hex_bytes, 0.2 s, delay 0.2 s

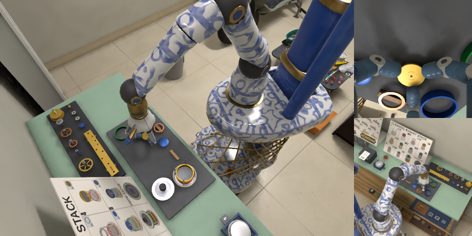R -137 719 411, 0 100 0, -63 0 78, 30, tips 0 -25 132, 18 10 132, -20 12 132. Camera 737, -2 83 56, 100 3 0

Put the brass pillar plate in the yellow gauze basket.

7F57A77428007FF7D5E56800800800800800800800800800
